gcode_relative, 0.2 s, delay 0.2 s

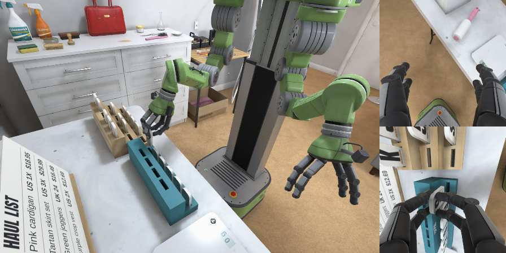R 592 -45 116, 40 -3 -92, -91 6 -40, 3, tips 18 -25 147, 18 -6 134, -18 -7 133, -18 -27 148. L 421 490 187, 37 31 -88, 74 -67 8, 126, tips 18 74 147, 18 -74 147, -18 -74 147, -18 74 147. Base. Camera 895 496 611, -54 -59 -60, -77 64 6

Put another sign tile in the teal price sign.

T1 G91 G1 X-0.5 Y-0.5 Z-12.4 A0.0 B0.0 C0.0 S0.0
